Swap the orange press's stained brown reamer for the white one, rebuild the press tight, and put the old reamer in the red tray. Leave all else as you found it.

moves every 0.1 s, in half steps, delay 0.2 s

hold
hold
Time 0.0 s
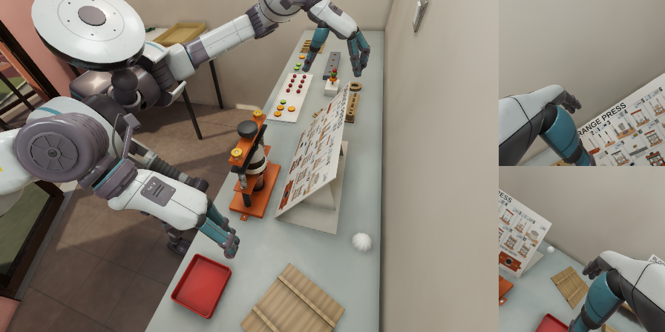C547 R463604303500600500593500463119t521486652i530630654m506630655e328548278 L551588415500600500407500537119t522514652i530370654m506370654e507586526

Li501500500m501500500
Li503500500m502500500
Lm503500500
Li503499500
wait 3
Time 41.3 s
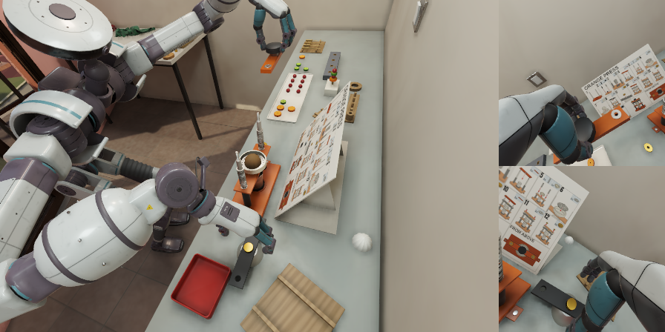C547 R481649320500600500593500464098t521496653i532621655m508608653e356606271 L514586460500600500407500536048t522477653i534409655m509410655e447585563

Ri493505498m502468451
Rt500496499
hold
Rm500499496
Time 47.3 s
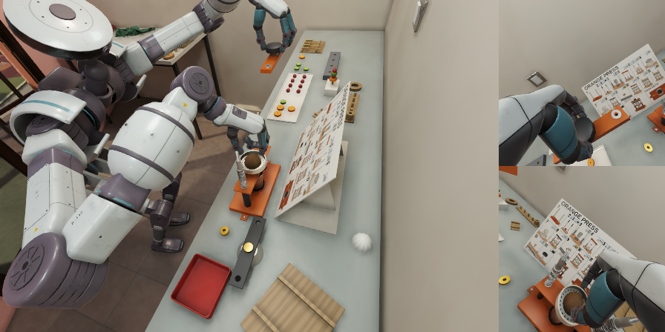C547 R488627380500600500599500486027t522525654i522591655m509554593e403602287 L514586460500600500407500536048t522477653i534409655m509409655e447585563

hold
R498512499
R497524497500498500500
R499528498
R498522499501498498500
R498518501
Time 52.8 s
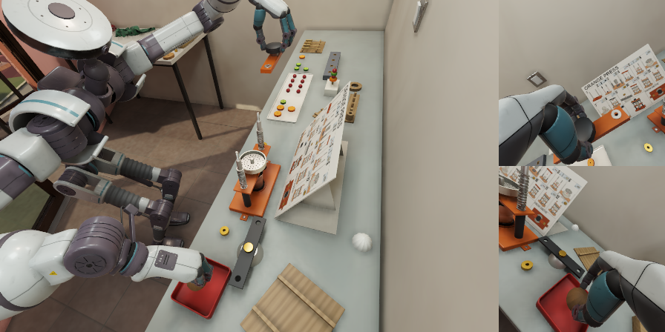C547 R448656299500600500599500487022t522528653i523586655m509556578e310600276 L514586460500600500407500536048t522477653i534409655m509410654e447586563

hold
hold
hold
R500508500
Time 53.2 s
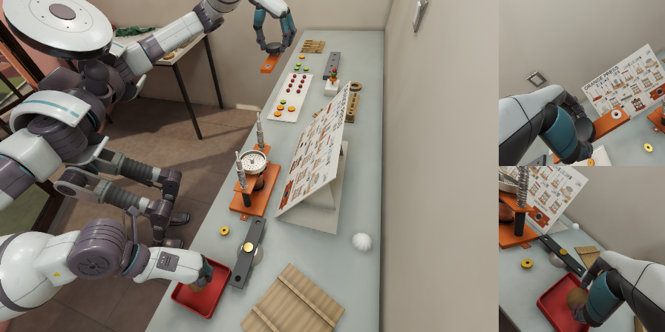C547 R448656299500600500599500487022t522528653i523586655m509556578e310600276 L514586460500600500407500536048t522477653i534409655m509410654e447585563

R499516502
R499524502
R500530500
R500532500
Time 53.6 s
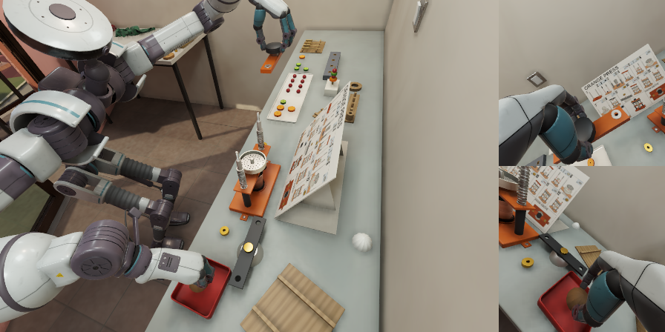C547 R448659299500600500599500487022t522528653i523586655m509556578e310600276 L514586460500600500407500536048t522477653i534409655m509410654e447585563

R500528500
R500522500
R500516500
hold
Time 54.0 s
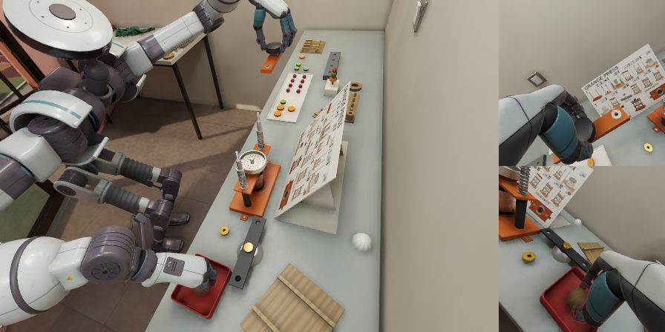C547 R448666299500600500599500487022t522528653i523586655m509556578e311600275 L514586460500600500407500536048t522477653i534409655m509410654e447585563

hold
hold
hold
R498502499t502514497i501487497
R498504499t500505499i500495499
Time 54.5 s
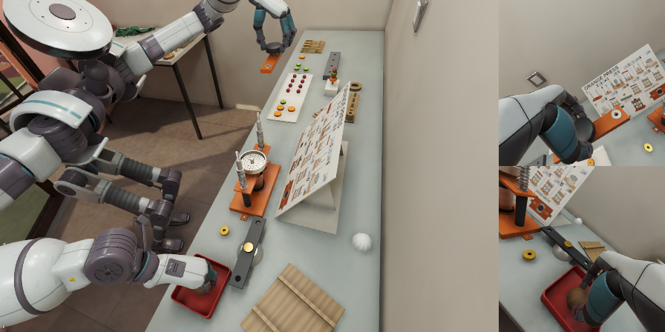C547 R448667299500600500599500487022t522528653i523586655m509556578e311600275 L514586460500600500407500536048t522477653i534409655m509410654e447585563

Rt500499500i500501500
hold
Rt500499500
R500498500i500501500
R500496500t500497500i500503500
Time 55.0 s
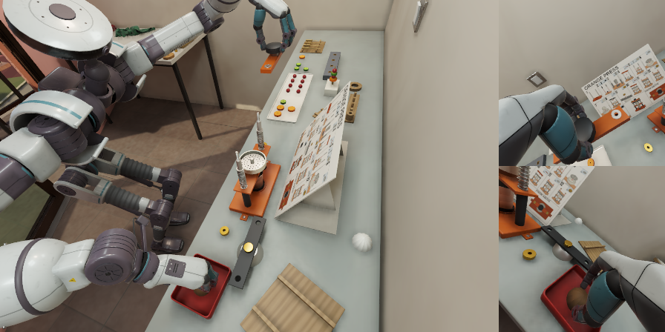C547 R448667299500600500599500487025t522527653i523588655m509556578e311600275 L514586460500600500407500536048t522477653i534409655m509410654e447585563

R500490500500498500500t500494500i499507500m500499504
R500478500498494499500t500492500i499508500m500498508
R502466501498490499500t500495500m500498509e494504500
R510448503498486499500m500499509e507510498
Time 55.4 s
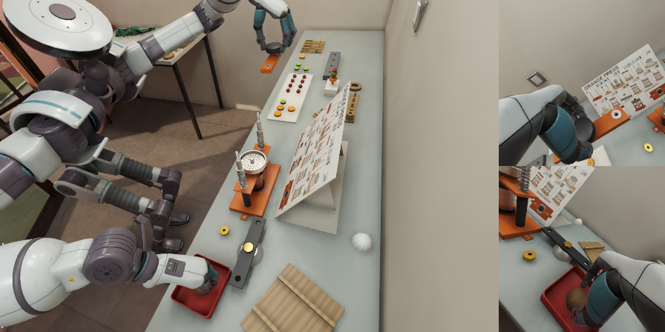C547 R448665299500600500599500489033t522521653i522594655m509555582e310599275 L514586460500600500407500536048t522477653i534409655m509410654e447585563

R526436503496480499500m500501507
R559450505496474499500
R589474509496472499500
R608488508494470498500m500500501
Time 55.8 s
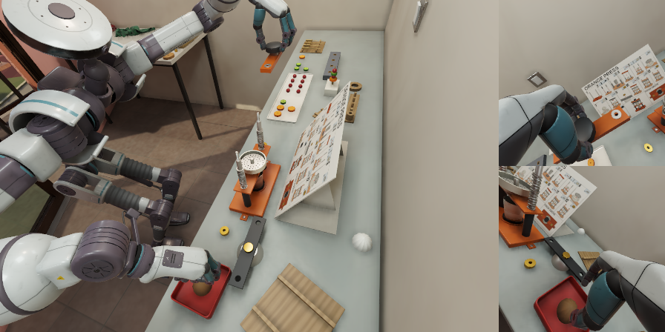C547 R454653300502600497600498504036t522519653i522597655m509554592e316601274 L513586460500600500407500536048t522477653i534409655m509410654e447585563

R610498508494470498500
R605502509495470497500
R605500509495472497500t499500500
R605500509495472497500
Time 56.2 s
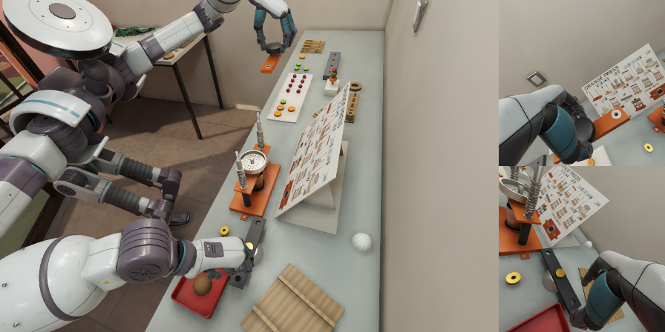C547 R478652302503600494596498527036t522519653i522597655m509554592e341603271 L514586460500600500407500536048t522477653i534409655m509410654e447585563

R605504509493470496500
R606502507493470496500e610510515
R606502507495472497500e608506521
R605498509495472495500e607508526
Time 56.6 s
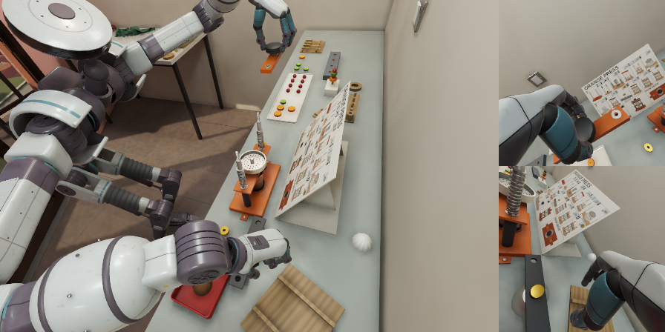C547 R501652304507599491588498548036t521519653i522597655m509554593e365607273 L514586460500600500407500536048t522477653i534409655m509410654e447585563

R603502509493472496500e611510534
R605504509493472496500e615506541
R607504510493470496500
R604506515493470496500
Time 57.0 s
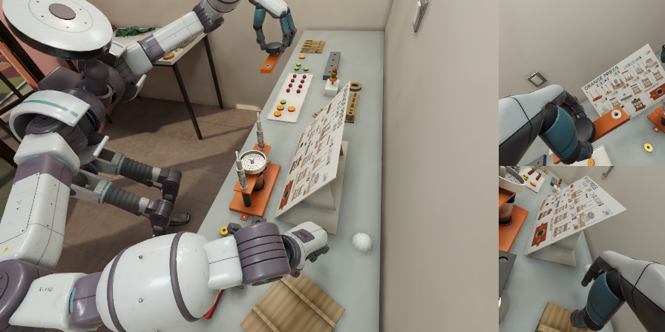C547 R524652306511599490575499566036t521519653i522597655m509554593e390608280 L514586460500600500407500536048t522477653i534409655m509410654e447585563

R602508523495474497500
R596514534496484499500
R588520544496494499500e592502568
R570524550e566500555
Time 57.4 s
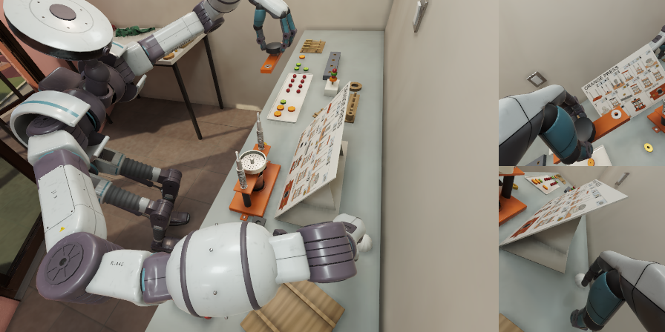C547 R547654311515598490561499579036t521519653i522597655m509554593e415611295 L514586460500600500407500536048t522477653i534409655m509410654e447585563

R552520547
R535518538
R526514528
R514508516
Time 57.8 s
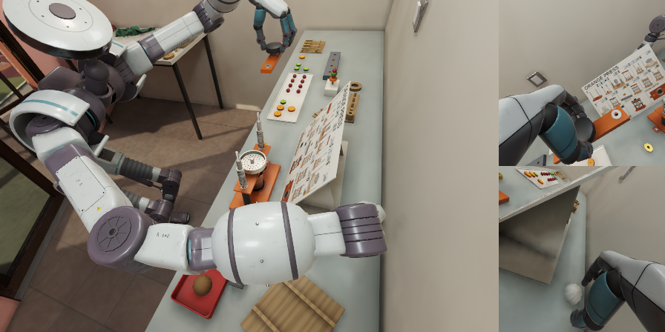C547 R560659321515598489561500579036t521519653i522597655m509554593e427612306 L514586460500600500407500536048t522477653i534409655m509410654e447585563

R505502505
hold
hold
hold
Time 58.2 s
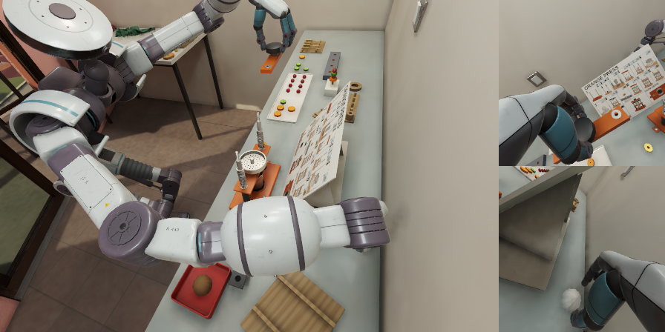C547 R562660323515598488561500579036t521519653i522597655m509554593e429612307 L514586460500600500407500536048t522477653i534409655m509410654e447585563

hold
R502512501
R501526502
R501530502
R500524500
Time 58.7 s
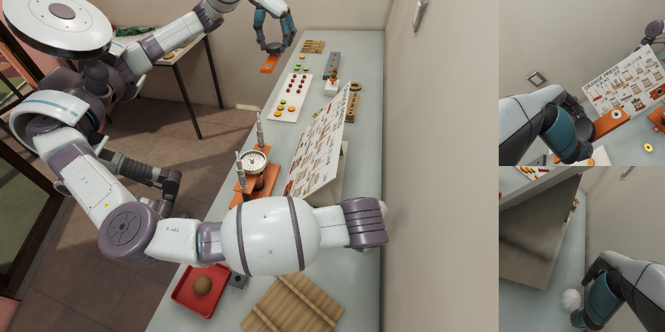C547 R562662323515598488561500579036t521519653i522597655m509554593e429614308 L514586460500600500407500536048t522477653i534409655m509410654e447585563

R500518500
R498514499
hold
R500502500
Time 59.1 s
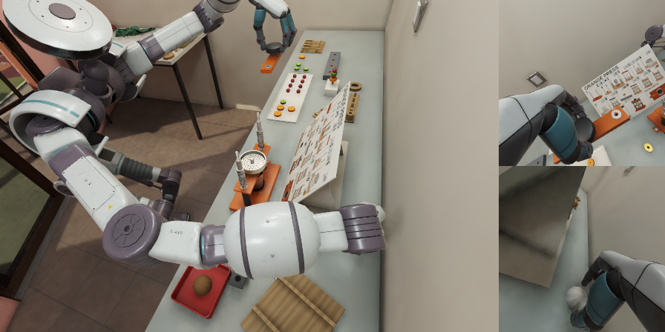C547 R562667323515598488561500579036t521519653i522597655m509554593e429616308 L514586460500600500407500536048t522477653i534409655m509410654e447585563

hold
hold
Rt500502500i499497500
Rt500505500i500494500
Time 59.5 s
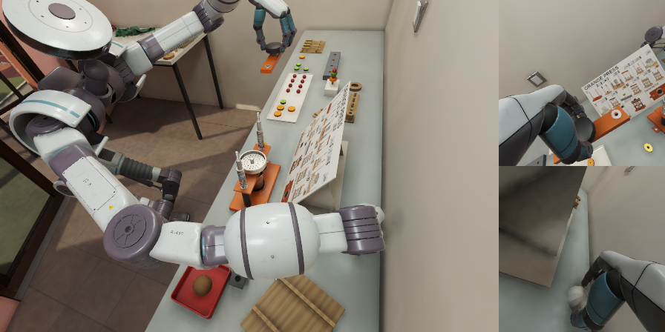C547 R562667323515598488561500579036t521519653i522597655m509554593e429616308 L514586460500600500407500536048t522477653i534409655m509410654e447585563

hold
Rt500505500i501493500
Rt500504500i501493500
Rt500504500i501493500
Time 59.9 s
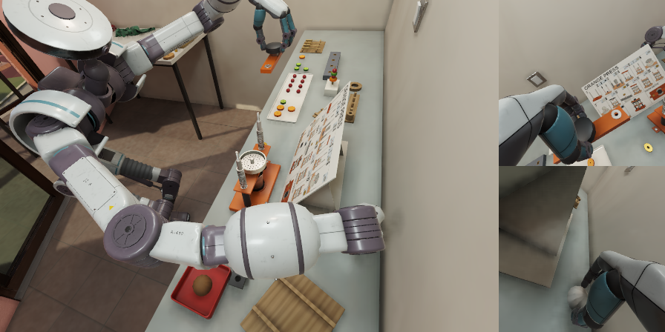C547 R562667323515598488561500579029t521524653i522591655m509554592e429616308 L514586460500600500407500536048t522477653i534409655m509410654e447585563

Rt500504500i501493500
Rt500503499i500495499
Rt501510498i501489497m500500497
Rt501517496i502484495m500499496
Rt502519496i503483495
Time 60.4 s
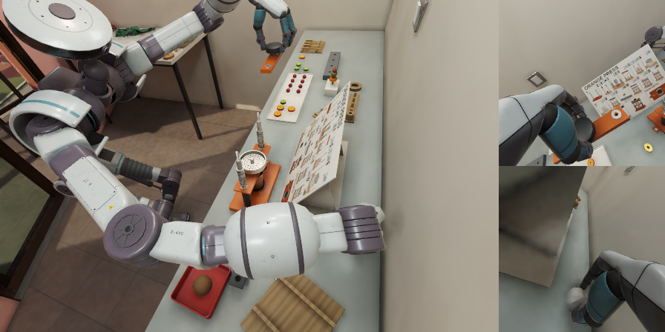C547 R562667323515598488561500579024t521525653i522585655m509554592e429616308 L514586460500600500407500536048t522477653i534409655m509410654e447585563

R498498499t502519496i503483496m500500496
R498494499m500500496
R500482500m500500496
R500470500m500500496e501480498
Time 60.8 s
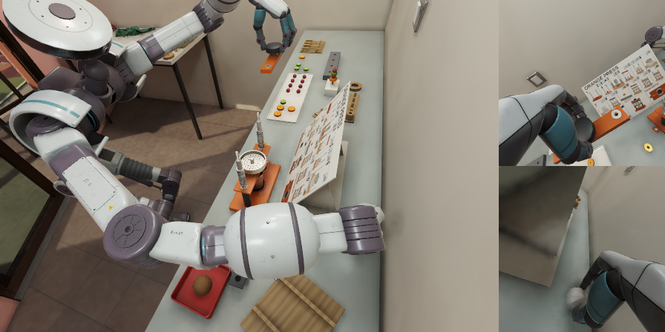C547 R562667323515598488561500579022t521527653i523585655m509554587e429616308 L514586460500600500407500536048t522477653i534409655m509410654e447585563

R495456495
R487442486i502482495m500500496
R472428472
R457422458m500501497
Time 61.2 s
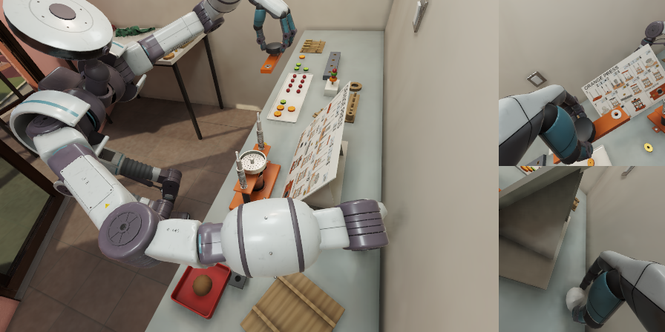C547 R561658322515598488561500579022t521527653i523585655m509554582e428611306 L514586460500600500407500536048t522477653i534409655m509410654e447585563

R447416451e453466459
R442414453502502501500e449464457
R439412465502508501500e442466455
R437410479499516502500e437466456
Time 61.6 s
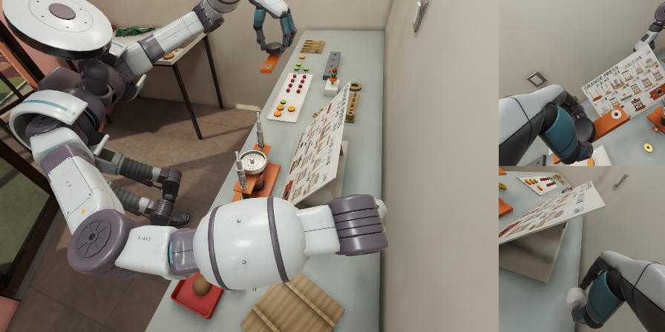C547 R550640312516598488562500579023t521527653i523584655m509555580e418604298 L514586460500600500407500536048t522477653i534409655m509410654e447585563

R436408491499524502500e437464458
R434408501501528502500e436466462
R432408505502528501500e438470467
R433408511502528501500e446468471
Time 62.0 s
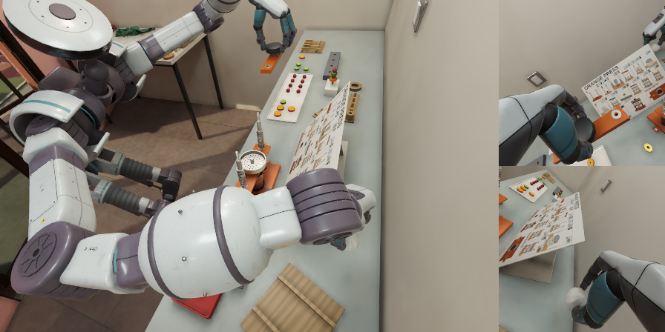C547 R536621310513598486574500567023t521527653i523584655m509555580e405597288 L514586460500600500407500536048t522477653i534409655m509410654e447585563

R432414523500528500500
R431428540499528502500
R437436564502528501500
R440456583502528501500
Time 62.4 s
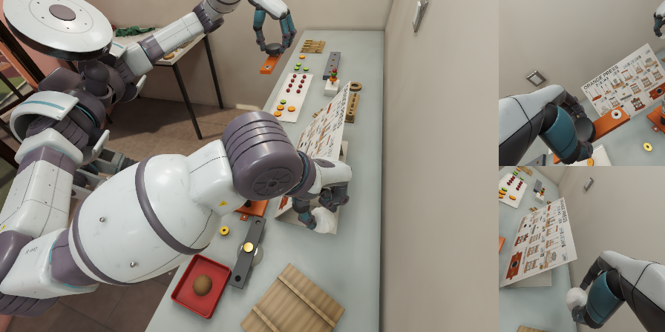C547 R521603314510598483587500550023t521527653i523584655m509555580e393591283 L514586460500600500407500536048t522477653i534409655m509410654e447586563

R446472595499528502500
R452482601499528502500e505478505
R456488604501528502500e514474510
R454488604502528501500e521474514
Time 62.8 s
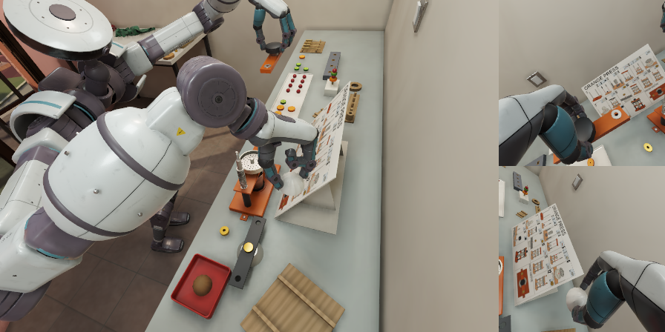C547 R509597334506598481595500530023t521527653i523584655m509555580e391588282 L514586460500600500407500536048t522477653i534409655m509410654e447586563

R454488604500528500500e530476518
R454488604499526502500e541472525
R454492604501528502500e549466534
R456496604501528502500e550464536
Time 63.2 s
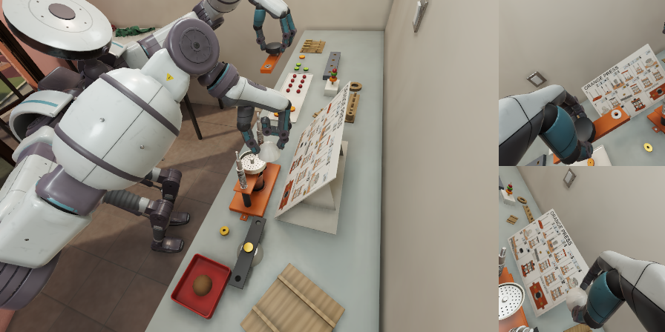C547 R498594356502598481600499509023t521527653i523584655m509555580e397582286 L514586460500600500407500536048t522477653i534409655m509410654e447585563

R458520596499524502500e550474536
R463548583499518502500e542490528
R475580555499510502500e527512514
R487600526e511532499
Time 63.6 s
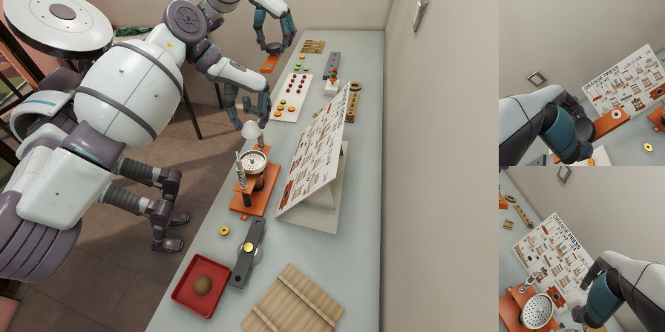C547 R489599376499598481600499491023t521527653i523584655m509555580e407577293 L514586460500600500407500536048t522477653i534409655m509410654e447585563

R496602507e501540490
R498590501502500501500
R498566501
R498546499
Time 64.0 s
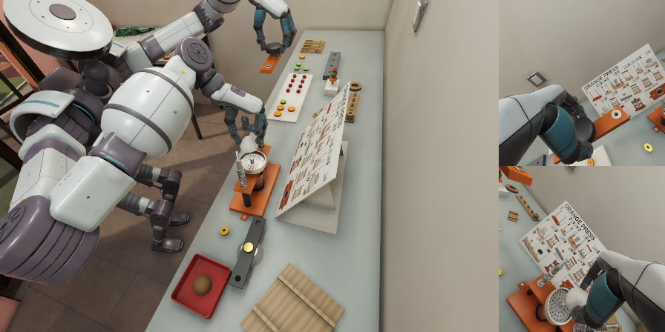C547 R487620380498598481599500489023t521527653i523584655m509555580e408585292 L514586460500600500407500536048t522477653i534409655m509410654e447585563

R500524500
hold
hold
hold
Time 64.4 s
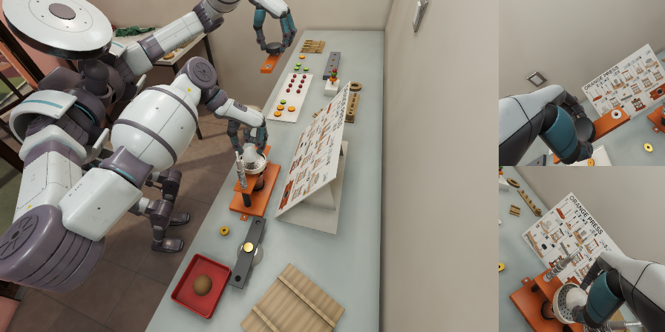C547 R487626380498598481599500489023t521527653i523584655m509555580e408588291 L514586460500600500407500536048t522477653i534409655m509410654e447585563

hold
R501502498
R502504499
R502508499
R502510501
R500508500
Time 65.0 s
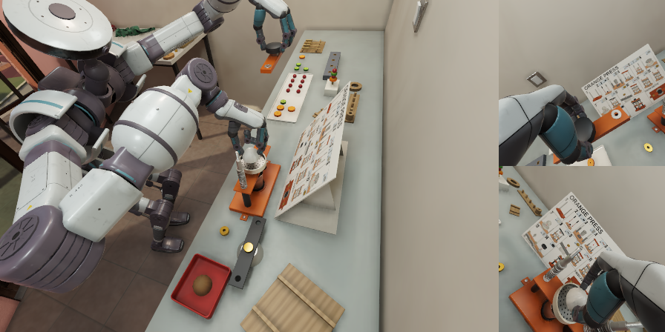C547 R488627380498598481599500489023t521527653i523584655m509555580e408588291 L514586460500600500407500536048t522477653i534409655m509410654e447585563

R498506499
R498508499
R498512499
R500520500
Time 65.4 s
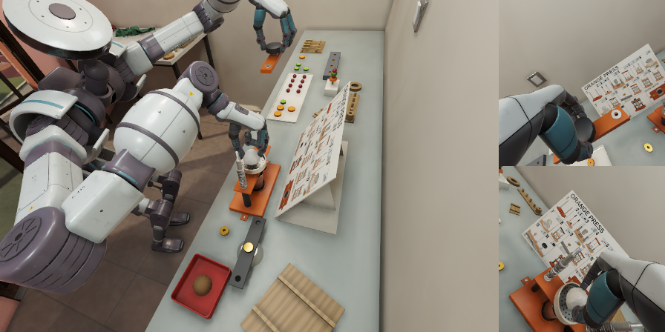C547 R488629380498598481599500489023t521527653i523584655m509555580e408589291 L514586460500600500407500536048t522477653i534409655m509410654e447585563

R500526500e499504498
R499518502
hold
hold
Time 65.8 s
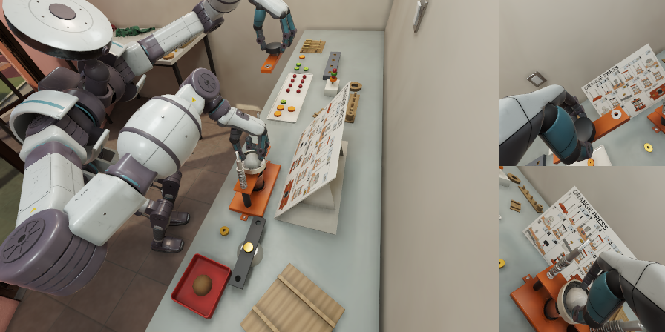C547 R488634380498598481599500489023t521527653i523584655m509555580e408590291 L514586460500600500407500536048t522477653i534409655m509410654e447586563

hold
Rt502514497i502487497m500501499
R498498499t501505499i501496499m500500499
Rt500499500i500501500m500499500
R500496500m500499501
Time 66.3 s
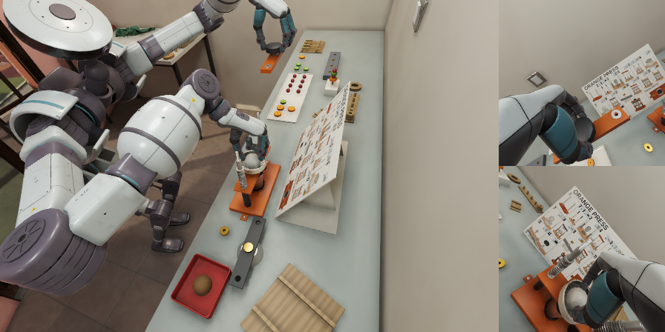C547 R488634380498598481599500489024t522526653i523585655m509556579e408590291 L514586460500600500407500536048t522477653i534409655m509410654e447585563

Rt500499500
R500496500t500499500i500501500
R498490499t500497500i500503500
R498478499t500496500i499506500m500500504
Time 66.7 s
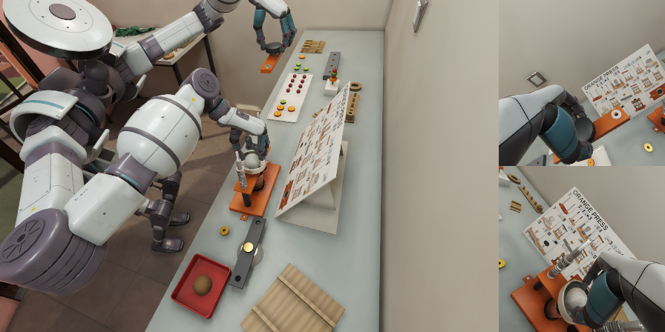C547 R488633380498598481599500489025t522525653i523586655m509555580e408590291 L514586460500600500407500536048t522477653i534409655m509410654e447585563

R500462500t500498500m500500507
R500444500m500500507
R500422500t500501500m500500508e502468507
R501404498i500501500m500500506e501454511
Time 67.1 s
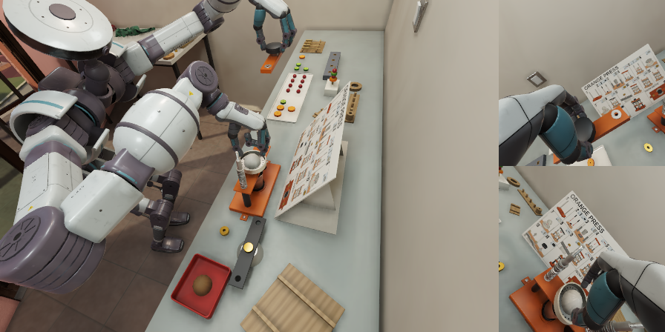C547 R488625380498598481599500489031t521522653i522592655m509554586e408588291 L514586460500600500407500536048t522477653i534409655m509410654e447585563

R498394493m500500505e498456508
R497398481e493464504
R493416450502502501500e467476485
R488440420504506499500
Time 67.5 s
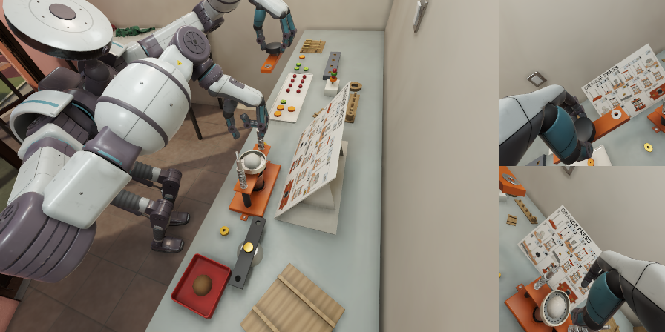C547 R488604378498598481599500489030t522523653i522593655m509554592e407579293 L514586460500600500407500536048t522477653i534409655m509410654e447585563

R486468399507510498500
R485492393507510498500
R486510391506510500500e421532456
R486522397504508499500e420532460
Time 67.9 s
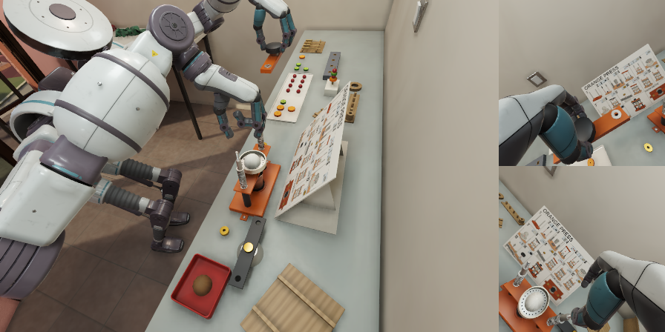C547 R485596358498599486599499484030t522523653i522593655m509554592e394582284 L514586460500600500407500536048t522477653i534409655m509410654e447586563

R487546410505508497500e422540465 Lt503471494m500514495
R490570423507510498500e429542471
R492588436507510498500
R494596451507510498500
